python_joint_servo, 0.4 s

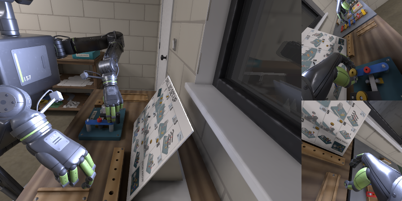R joints 116 70 -121 110 -111 54 -132, 504 -342 123, -1 0 -100, 100 0 -1, 50, tips 15 14 124, 24 79 125, 6 79 125, -10 41 66, -21 39 59. L joints 101 29 -110 110 75 -41 31, 445 -10 91, 1 2 -100, -53 85 1, 22, tips 16 -27 124, 24 -64 125, 6 -65 125, -10 -43 55, -22 -42 51. Torso joints 422. Base. Camera 730 -585 478, -17 89 -43, 98 21 6
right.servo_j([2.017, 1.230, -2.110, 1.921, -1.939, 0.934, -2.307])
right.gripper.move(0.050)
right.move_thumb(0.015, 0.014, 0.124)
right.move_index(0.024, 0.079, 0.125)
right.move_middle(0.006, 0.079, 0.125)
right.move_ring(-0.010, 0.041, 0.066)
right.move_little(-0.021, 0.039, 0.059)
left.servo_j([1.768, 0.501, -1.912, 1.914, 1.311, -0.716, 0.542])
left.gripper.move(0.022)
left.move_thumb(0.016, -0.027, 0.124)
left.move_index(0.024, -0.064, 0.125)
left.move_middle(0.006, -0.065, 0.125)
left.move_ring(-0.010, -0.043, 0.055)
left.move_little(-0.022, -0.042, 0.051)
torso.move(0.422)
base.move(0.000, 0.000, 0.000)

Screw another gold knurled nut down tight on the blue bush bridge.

right.servo_j([2.000, 1.232, -2.097, 1.919, -1.945, 0.933, -2.307])
right.move_thumb(0.015, 0.013, 0.124)
right.move_middle(0.006, 0.080, 0.125)
right.move_ring(-0.010, 0.040, 0.065)
left.servo_j([1.560, 0.507, -1.666, 1.699, 1.807, -0.879, -0.483])
left.gripper.move(0.007)
left.move_thumb(0.016, -0.042, 0.120)
left.move_index(0.023, -0.056, 0.123)
left.move_middle(0.006, -0.060, 0.123)
left.move_little(-0.021, -0.041, 0.051)
torso.move(0.424)
